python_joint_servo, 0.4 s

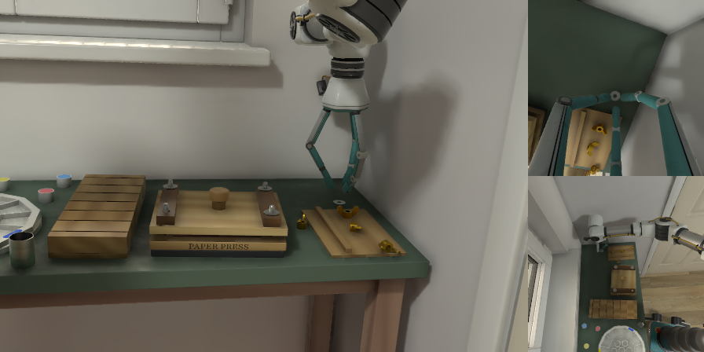R joints 46 45 -49 65 58 -83 101, 612 -506 38, 1 -4 -100, -2 -100 4, 21, tips 0 -18 199, 14 8 198, -14 8 199. Torso joints 443. Base. Camera -451 -380 380, 95 2 -30, 4 -100 5
arm.servo_j([0.810, 0.793, -0.860, 1.129, 1.016, -1.444, 1.770])
arm.gripper.move(0.021)
arm.move_thumb(0.000, -0.018, 0.199)
arm.move_index(0.014, 0.008, 0.198)
arm.move_middle(-0.014, 0.008, 0.199)
torso.move(0.443)
base.move(0.000, 0.000, 0.000)

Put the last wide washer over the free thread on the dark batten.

arm.servo_j([0.821, 0.784, -0.841, 1.087, 1.053, -1.448, 1.755])
arm.gripper.move(0.025)
arm.move_thumb(0.000, -0.019, 0.199)
arm.move_index(0.017, 0.010, 0.199)
arm.move_middle(-0.016, 0.009, 0.200)
